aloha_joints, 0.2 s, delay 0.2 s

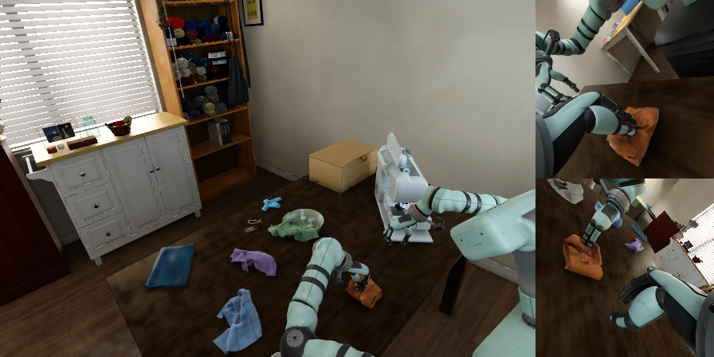R joints 80 74 -38 119 107 -84 43, 549 -160 132, 0 -1 -100, 71 71 0, 25, tips 13 21 104, 18 59 105, 4 58 105. L joints 89 49 -54 94 138 -88 -28, 529 38 65, -3 -6 -100, 37 93 -7, 0, tips 13 -34 106, 20 -44 106, 3 -45 106. Torso joints 78. Base. Camera 84 600 845, 77 -44 -47, -54 -84 -8
[1.551, 0.864, -0.943, 1.634, 2.410, -1.541, -0.480, 0.00, 0.013, -0.034, 0.106, 0.020, -0.044, 0.106, 0.003, -0.045, 0.106, 1.398, 1.287, -0.663, 2.076, 1.873, -1.467, 0.748, 0.31, 0.013, 0.021, 0.104, 0.018, 0.059, 0.105, 0.004, 0.058, 0.105, 0.078, 0.000, 0.000, 0.000]

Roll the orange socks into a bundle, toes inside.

[1.582, 0.856, -0.962, 1.649, 2.388, -1.544, -0.438, 0.00, 0.014, -0.055, 0.099, 0.017, -0.032, 0.101, 0.004, -0.038, 0.103, 1.398, 1.287, -0.662, 2.076, 1.873, -1.466, 0.748, 0.31, 0.013, 0.021, 0.104, 0.018, 0.059, 0.105, 0.004, 0.058, 0.105, 0.078, 0.000, 0.000, 0.000]
